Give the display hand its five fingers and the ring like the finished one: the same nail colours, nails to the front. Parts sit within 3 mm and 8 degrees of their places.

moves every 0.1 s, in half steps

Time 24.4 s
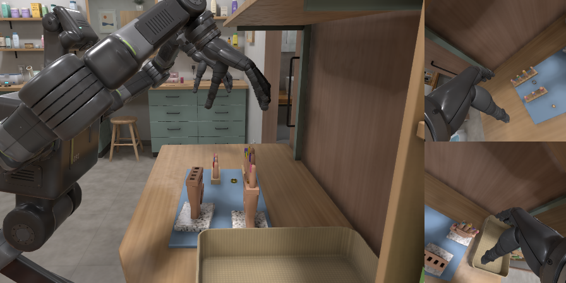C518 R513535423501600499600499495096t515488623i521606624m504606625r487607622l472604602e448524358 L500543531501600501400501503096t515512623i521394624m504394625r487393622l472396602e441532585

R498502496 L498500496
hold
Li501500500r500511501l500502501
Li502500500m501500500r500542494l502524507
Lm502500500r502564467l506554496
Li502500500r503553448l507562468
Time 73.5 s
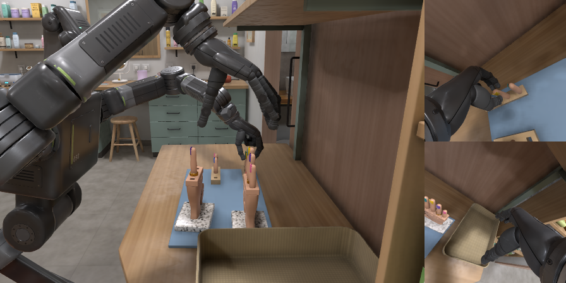C518 R510535385501600499600499495096t515488623i521606624m504606625r487607622l472604602e433533341 L530596508500600500400500493018t515469624i523437626m506437625r490460566l479461559e462538566

Lt500496500i500505500m500505500
Lt500496500i500506500m500505500
Lt500496500i500506500m500505500
Lt500499500i500501500m500501500
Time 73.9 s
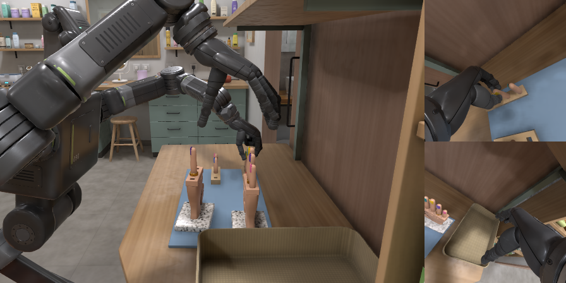C518 R510535385501600499600499495096t515488623i521606624m504606625r487607622l472604602e433533341 L530596508500600500400500493010t515467625i524442626m506442626r490460566l479461559e462538566

Lt500494498i499502499m500501499r500500499l500500499
Lt501490497i499503498m500502498r500500497l500500497
L499496498l501500497
L498484496t501491497i499506498m499505498r500500497
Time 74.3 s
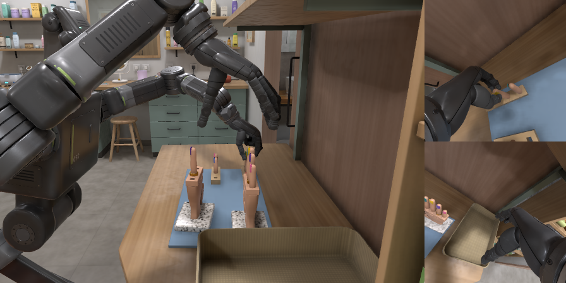C518 R510535385501600499600499495096t515488623i521606624m504606625r487607622l472604602e433533341 L530596508500600500400500493009t515465624i524442626m507441625r490460564l479461557e462538566

L498468496r500500497l501499497
L496456495e476488527
L487440491500502500500r500500497e470476526
L474430484500504500500r500500497l500500498
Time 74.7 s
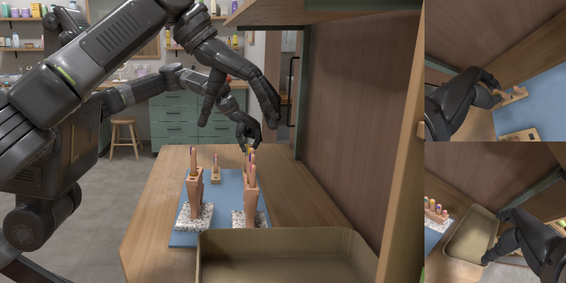C518 R510535385501600499600499495096t515488623i521606624m504606625r487607622l472604602e433533341 L529587507500600500400500493008t515465624i524442626m506442625r490460561l479460554e461533566

L457424472500506500500
L445424460500506500500r500499497l500500498
L439428448500506500500
L436432438500508500500
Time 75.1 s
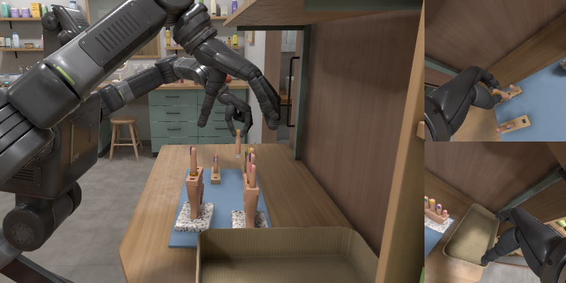C518 R510535385501600499600499495096t515488623i521606624m504606625r487607622l472604602e432533341 L519572500500600500400500498008t515465624i524442626m506442625r490459557l479460552e458526565

L436442429501508502500t500491498r500499499l500499499e483472502
L438452419501508502500e488470493
L441464411e494472483
L440472405500504500500r499499499l500499499e498474477
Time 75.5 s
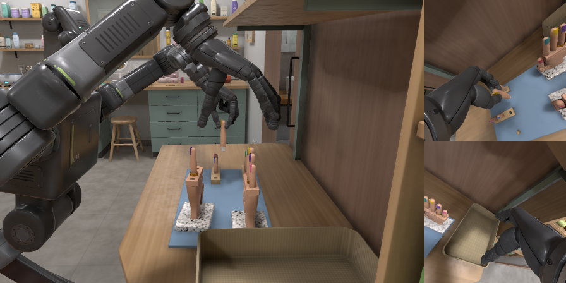C518 R510535385501600499600499495096t515488623i521606624m504606625r487607622l472604602e433533341 L507561485500600500400500502008t515465624i524443626m506442625r490458557l478459551e459517555

L443482401e501478470
L448492398500502500500e505482464
L452498397e506484457
L455504398e505486455
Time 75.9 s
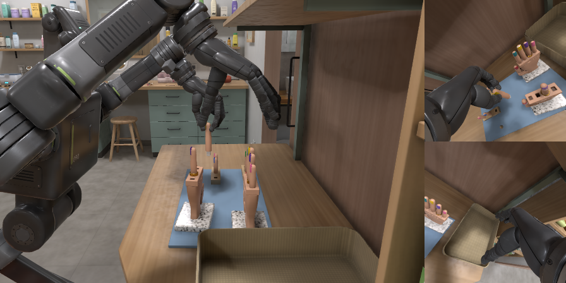C518 R510535385501600499600499495096t515488623i521606624m504606625r487607622l472604602e433533341 L496559465500600500400500504008t515465625i524443626m506442625r490458556l478458551e462510538

L461510410e503492465
L468510425
L478510451
L487508473
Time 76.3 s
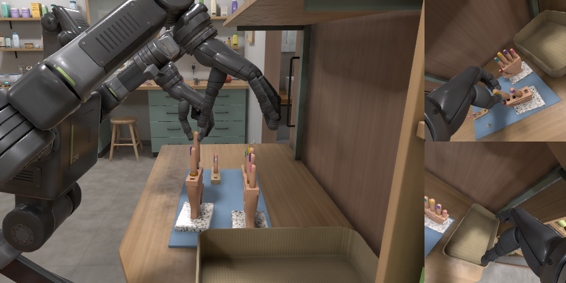C518 R510535385501600499600499495096t515488623i521606624m504606625r487607622l472604602e433533341 L489561450500600500400500504008t515465625i524443626m506442625r490458556l478458551e463508524

L495506489
hold
hold
hold
L500502496
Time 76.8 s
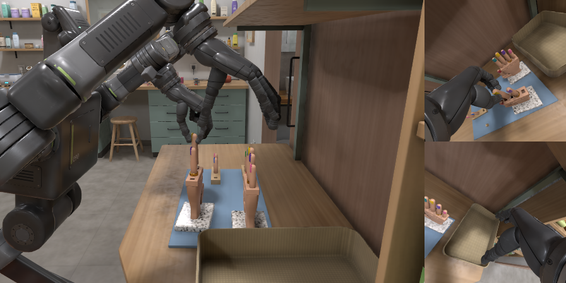C518 R510535385501600499600499495096t515488623i521606624m504606625r487607622l472604602e433533341 L488561449500600500400500504008t515465625i524443626m506442625r490458556l478458551e463508522

L498504492500494500500
L500506491500488500500
L500506491
L499506494500496500500
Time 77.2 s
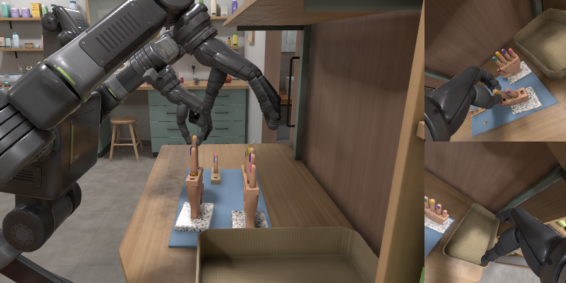C518 R510535385501600499600499495096t515488623i521606624m504606625r487607622l472604602e433533341 L488562448500600500400500498008t515465625i524443626m506442625r490458556l478458551e463508520

L498508496
L499508498
L501510497
L500512496t502491497r500499500
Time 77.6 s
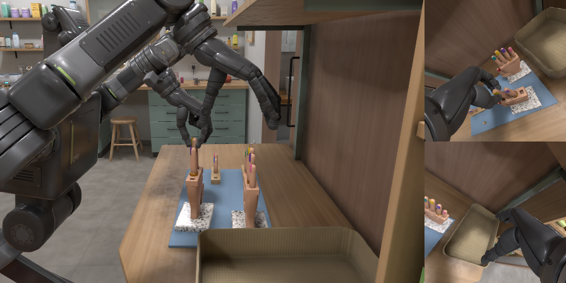C518 R510535385501600499600499495096t515488623i521606624m504606625r487607622l472604602e433533341 L488564448500600500400500498008t515465625i524443626m506442625r490458556l478458551e464509520

L500512496
L500512496
L498512496
L498512496
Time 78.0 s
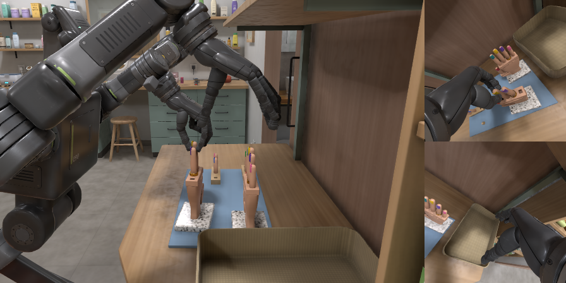C518 R510535385501600499600499495096t515488623i521606624m504606625r487607622l472604602e433533341 L488567447500600500400500498008t515465624i524443626m506442625r490457556l478458551e465510520

hold
hold
R496502497 L498502496
hold
R498502496
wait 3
L501502497t501495499i499504499m500502500
Lt500499500i500501500m500501500
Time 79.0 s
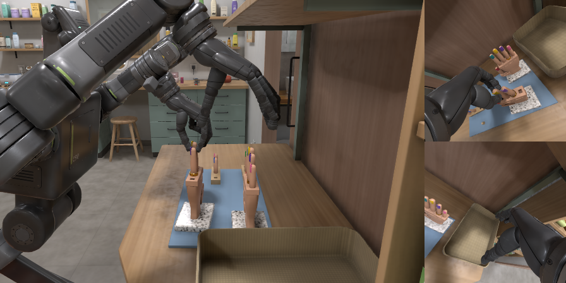C518 R510535385501600499600499495096t515488623i521606624m504606625r487607622l472604602e433533341 L488567448500600500400500498009t515466624i524442626m506442625r490457556l478458551e465510520

Lt500501500i500499500m500499500
Lt500501500i500498500m500498500
Lt500502500i500497500m500497500
Lt500502500i500497500m500497500
Lt500507500i500492500m500493500r500501502l500501502
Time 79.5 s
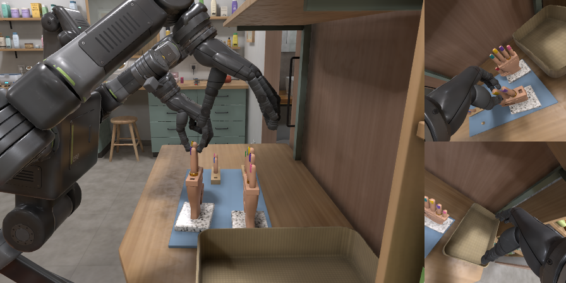C518 R510535385501600499600499495096t515488623i521606624m504606625r487607622l472604602e433533341 L488567448500600500400500498014t515468625i524439626m506439625r490457556l478458551e465510520

Li500492500m500493500r500503504l500501503
Lr500502506l501502506
Lr500501504l501501503
Lm501499500r500500502
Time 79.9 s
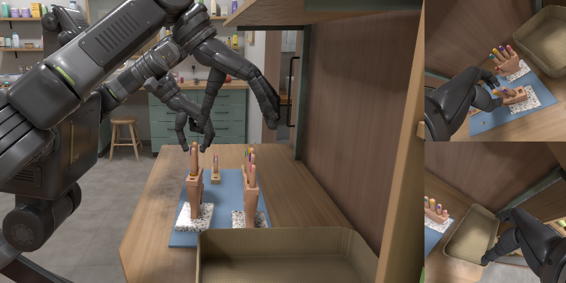C518 R510535385501600499600499495096t515488623i521606624m504606625r487607622l472604602e433533341 L488567448500600500400500498027t515474625i524432626m506432625r490460561l478460556e465510520

Lr500500502l500500502
L501498497
L499490498r500500502
L499480498r500500502l500500502
L503470501500504500500r500500502
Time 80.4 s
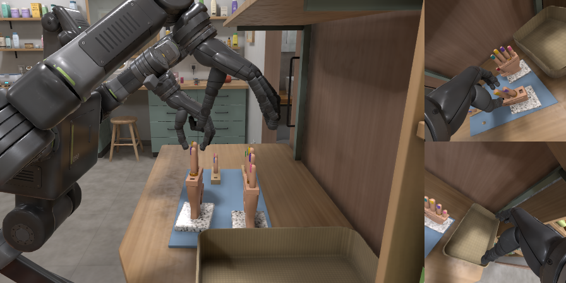C518 R510535385501600499600499495096t515488623i521606624m504606625r487607622l472604602e433533341 L488565448500600500400500498028t515474625i524432626m507432625r490460564l478460558e464510520

L511468508500510500500r500500502
L522478523500522500500
L535498541500536500500
L548520557500550500500l501501501
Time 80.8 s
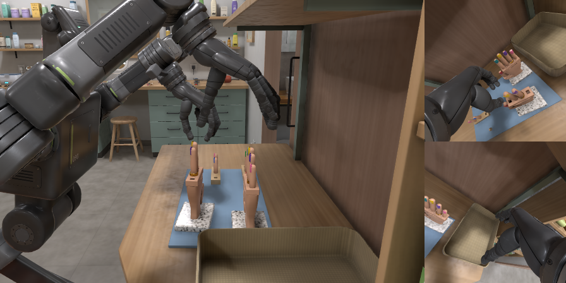C518 R510535385501600499600499495096t515488623i521606624m504606625r487607622l472604602e433533341 L493561453500600500401500513028t515474625i524432626m507432625r490460566l478460559e465511529

L555534567500558500500e499572654
L558540569499562498500e489584656
L557540568499564498500e483586638
L557542568502564499500e479590621
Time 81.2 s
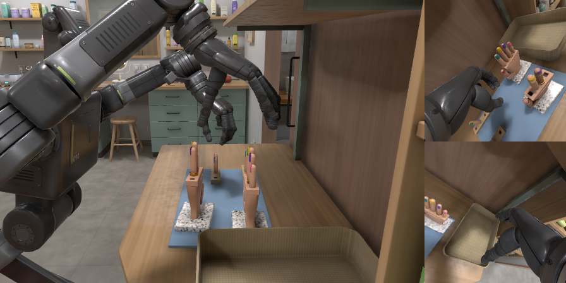C518 R510535385501600499600499495096t515488623i521606624m504606625r487607622l472604602e433533341 L504568467500600500415500553028t515474625i524432626m507432625r490460566l479461560e466525551

L560542569502564499500e475584604
L560546569500562500500
L562544568499564498500
L560544569499564498500
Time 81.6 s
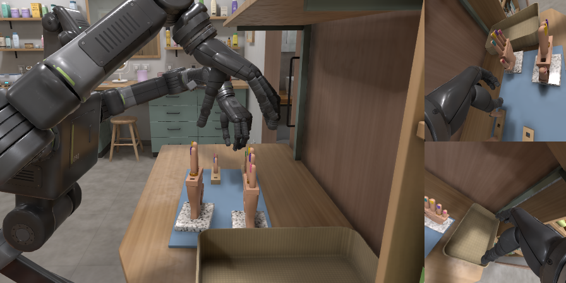C518 R510535385501600499600499495096t515488623i521606624m504606625r487607622l472604602e432533341 L517577481499600500446500584028t515474625i524432626m507432625r490460566l479461560e465540562

L557544566501562497500
L552546561502558499500
R498502496 L543546548502550499500
L530544534500536500500
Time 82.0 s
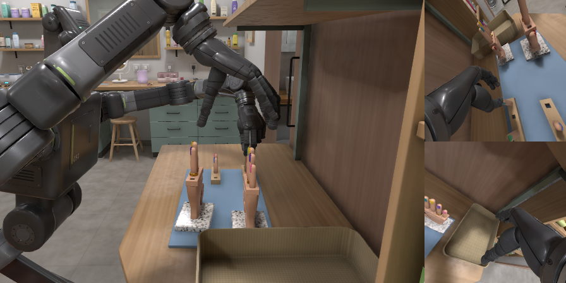C518 R510535385501600499600499495096t515488623i521606624m504606625r487607622l472604602e432533341 L528586494499600500483500599028t515474625i524432626m507432625r490460566l479461560e468550561

L519538520500522500500
L506526508501510497500
L500516500
L498508496502500499500
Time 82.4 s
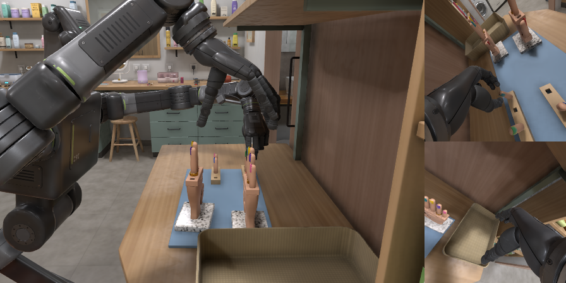C518 R510535385501600499600499495096t515488623i521606624m504606625r487607622l472604602e432533341 L530591497500600500494500600028t515474625i524432626m507432625r490460566l479461560e469554559

hold
hold
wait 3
L496500497
hold
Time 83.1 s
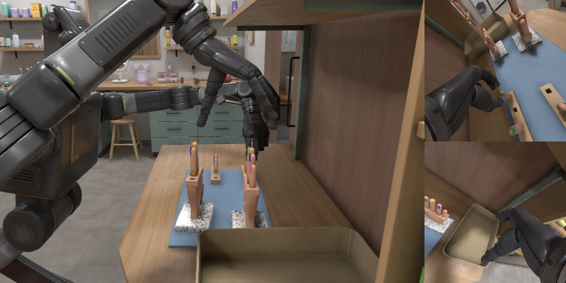C518 R510535385501600499600499495096t515488623i521606624m504606625r487607622l472604602e432533341 L530592497500600500493500600028t515474625i524432626m507432625r490460566l479461560e469554559

hold
L496506497e488504521
L496514497
L496522497
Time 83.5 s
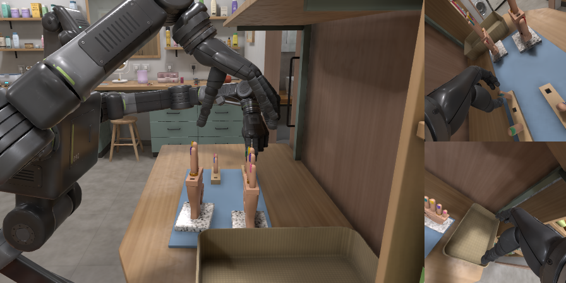C518 R510535385501600499600499495096t515488623i521606624m504606625r487607622l472604602e432533341 L530593497500600500493500600028t515474625i524432626m507432625r490460566l479461560e469553559

L496530497
L498526496
L498520496
hold
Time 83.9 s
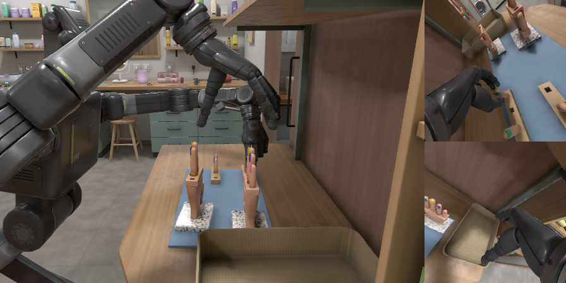C518 R510535385501600499600499495096t515488623i521606624m504606625r487607622l472604602e432533341 L530598497500600500493500600028t515474625i524432626m507432625r490460566l479461560e469556560

hold
hold
Lt500497500i500505500m500503500
Lt500494500i500507500m500505500
Li500507500
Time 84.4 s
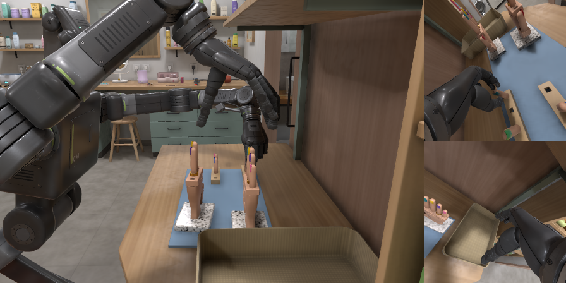C518 R510535385501600499600499495096t515488623i521606624m504606625r487607622l472604602e432533341 L530598497500600500493500600023t515472625i524435626m507434625r490460566l479461560e469556560

Lt500495500i500507499m500505500
Lt500495500i500507499m500505500
Lt500495500i500506500m500505500
Lt500495500i500503500m500505500
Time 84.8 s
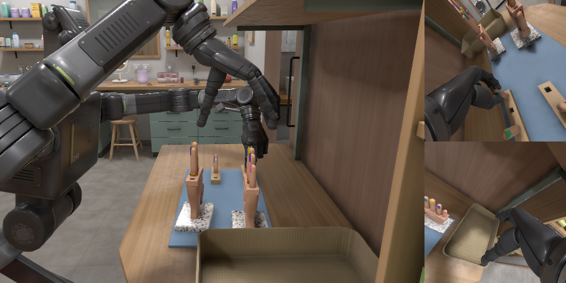C518 R510535385501600499600499495096t515488623i521606624m504606625r487607622l472604602e432533341 L530598497500600500493500600011t515467625i524442626m507440625r490460566l479461560e469556560

Lt500500499i500499500m500505500
Lt501495498i499503499m500502499
Lt501490497i499505498m499503498r500500497l500500498
Lt500492498i499504499m499500499l501500497
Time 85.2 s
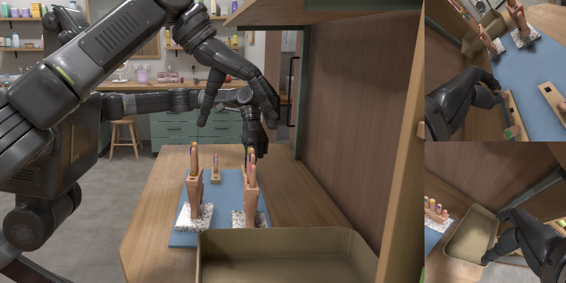C518 R510535385501600499600499495096t515488623i521606624m504606625r487607622l472604602e432533341 L530598497500600500493500600010t515467624i524443626m507442626r490460566l479461559e469556560

L496494497m500502499r500500497
L496486497t501493498r500500497l501500497
L498470496r500500497
L497460495500498500500
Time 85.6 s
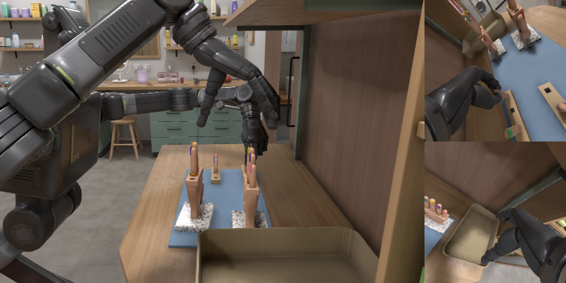C518 R510535385501600499600499495096t515488623i521606624m504606625r487607622l472604602e432533341 L530595497500600500493500600009t515466624i524443626m507441626r490460561l479461556e469555560

L491452486500490500500r500499498l500499498
L481448476500480500500e480476532
L470448461500466500500e475468539
L461450448500456500500
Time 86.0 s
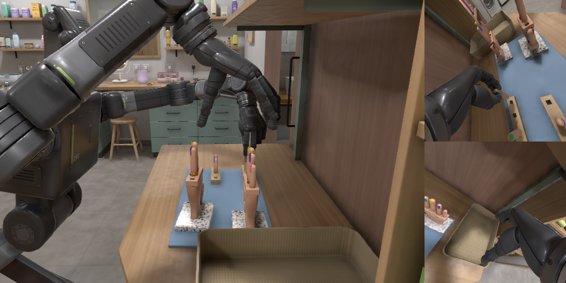C518 R510535385501600499600499495096t515488623i521606624m504606625r487607622l472604602e432533341 L527585493500600500480500598009t515466624i524443626m507441626r490459560l479460554e467548561

L454452438500448500500m499503498r500499499l500499499
L451452435500444500500i499505498m499504498
L448454434498440501500t501492498r500499498
L446456435498440501500t501491497l500499499
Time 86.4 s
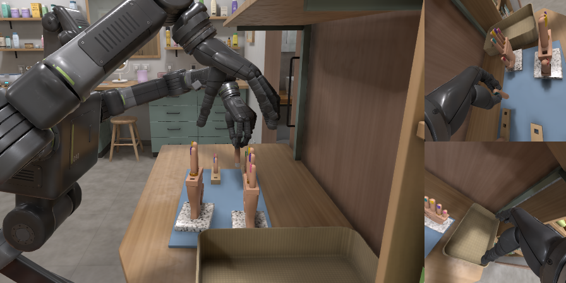C518 R510535385501600499600499495096t515488623i521606624m504606625r487607622l472604602e432533341 L517575481500600500444500583009t515466624i524443626m506442625r490458559l479459553e465538561

L445456433498442501500r499499498l500499498e481442498
L443458434498442501500t501491498e482434486
L442462435499442503500i499506498e483436479
L440464436500440500500e487442469
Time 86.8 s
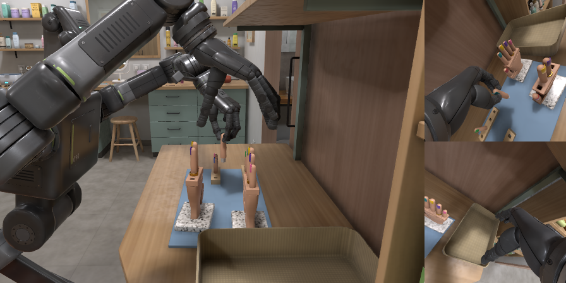C518 R510535385501600499600499495096t515488623i521606624m504606625r487607622l472604602e432533341 L506566468500600500416500554008t514465624i524443625m506442625r490457557l478458551e465523552

L437472439500440500500e488448461
L435480440500442500500e485448456
L441492448499450503500e484458463
L451504459499460503500
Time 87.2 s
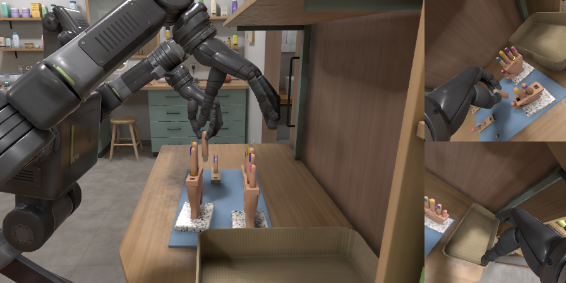C518 R510535385501600499600499495096t515488623i521606624m504606625r487607622l472604602e433533341 L493562457501600500402501517008t514465625i524443625m506442625r490457557l478458551e464511534

L467510474500472500500
L481510485500484500500
Lt501493498i499505499r500499499
L496502497t501494498i499504499m500502499r501500500l500500501
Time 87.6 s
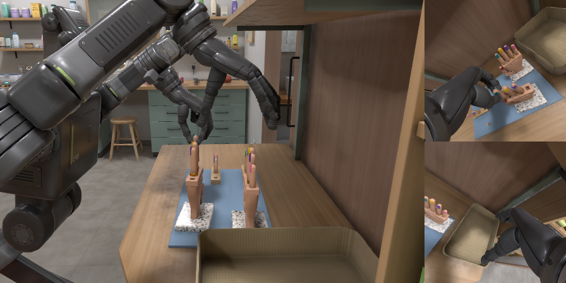C518 R510535385501600499600499495096t515488623i521606624m504606625r487607622l472604602e433533341 L489563453500600500400500503008t514465625i524443626m506442625r490457557l478458551e463508527

Lr500500501l501501501
hold
Lr500501501l501501501
L501502497499492498500
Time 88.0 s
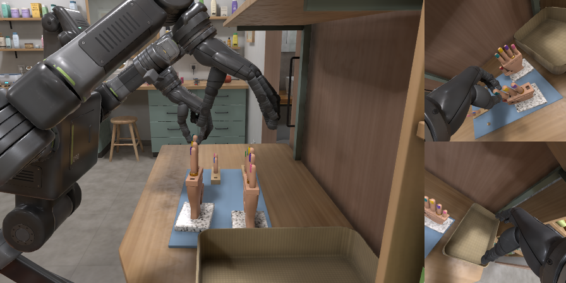C518 R510535385501600499600499495096t515488623i521606624m504606625r487607622l472604602e433533341 L488563453500600500400500504009t514466624i524443626m506442625r490458558l479459552e463508527

L503506496496478497500
L503508496494476496500
L503506496
L501506497500496500500
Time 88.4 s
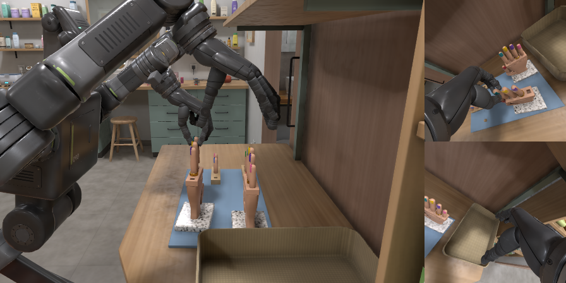C518 R510535385501600499600499495096t515488623i521606624m504606625r487607622l472604602e433533341 L489565453502600497400502491009t514466624i524443626m506442625r490458558l479459553e463508525

L499508498
L498510496
L498512496
L498512496
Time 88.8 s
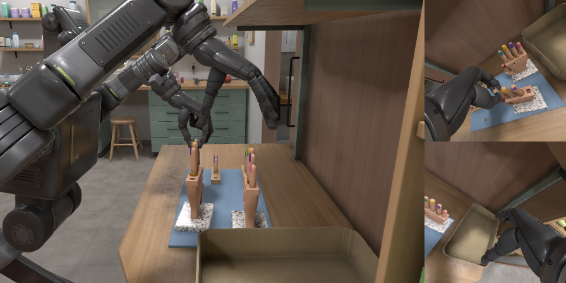C518 R510535385501600499600499495096t515488623i521606624m504606625r487607622l472604602e433533341 L489566453502600497400502491009t514466624i524443626m506442625r490458558l479459553e463509525

L501512497
L501512497
L499514498
L498510496i498505498
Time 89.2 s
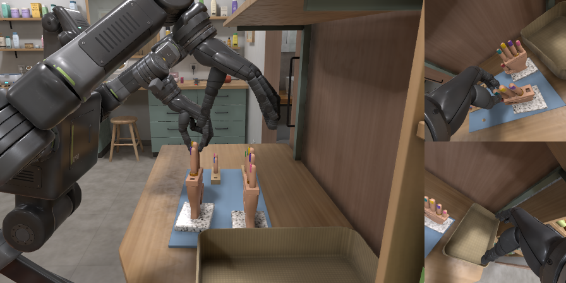C518 R510535385501600499600499495096t515488623i521606624m504606625r487607622l472604602e433533341 L489569454502600497400501491008t514466624i524443626m506442625r490458558l479459553e464510525

hold
R496502497 L498500496t502493498i498506498
hold
Lr500499499
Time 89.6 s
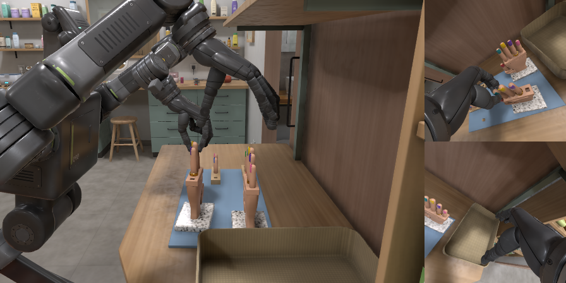C518 R510535385501600499600499495096t515488623i521606624m504606625r487607622l472604602e433533341 L489569453502600497400501491008t514466624i523443626m506442625r490458558l479459553e464510525

hold
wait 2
L501502497t501496499i499503499m500501500
Lt500499500i500501500m500501500
Lt500501500i500499500m500499500
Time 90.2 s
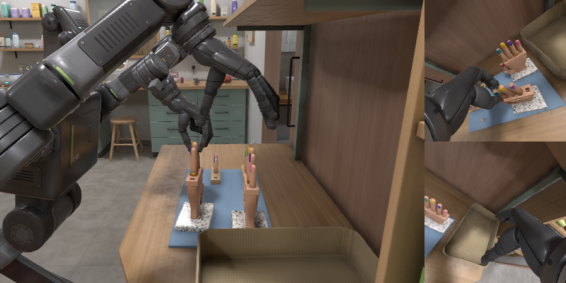C518 R510535385501600499600499495096t515488623i521606624m504606625r487607622l472604602e433533341 L489569453502600497400502491009t514466624i523443626m506441625r490457557l479459553e464510525

Lt500502500i500498500m500498500
Lt500502500i500498500m500497500
Lt500503500i500497500m500497500
Lt501507500i500491500m500493500r500500502l500500502
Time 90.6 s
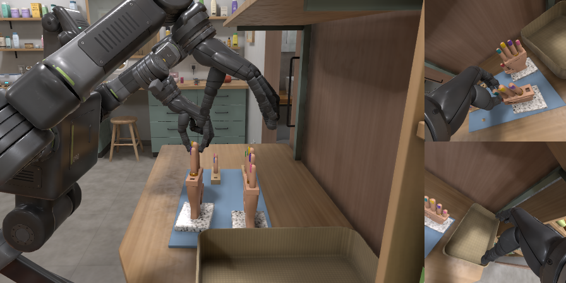C518 R510535385501600499600499495096t515488623i521606624m504606625r487607622l472604602e433533341 L489569454502600497400501491015t514469625i524440626m506438625r490457557l479459553e464510525

Lt501506500l500501502
Lr500503504l500501505
Lr500501503
Lm500499500l500501504
